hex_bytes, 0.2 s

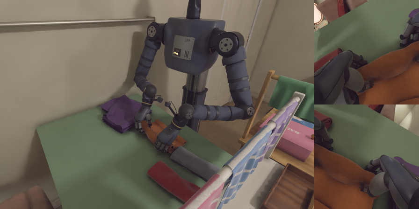R -44 612 718, 27 96 -9, -76 16 -64, 28, tips 16 26 124, 21 69 125, 4 69 125, -12 64 122, -28 66 109. L 47 611 611, -4 96 29, 76 -16 63, 32, tips 15 -23 125, 21 -70 126, 4 -71 125, -13 -71 122, -28 -73 110. Base. Camera 1441, 1 53 85, 100 -3 0

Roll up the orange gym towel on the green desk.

8037F37F87DB80C7F5E928068327FA8007ED8018007EF7F980080080080080080080480F8008257F4807C9B8017DC7FF80082B80080081F80080082080080081B800800800800
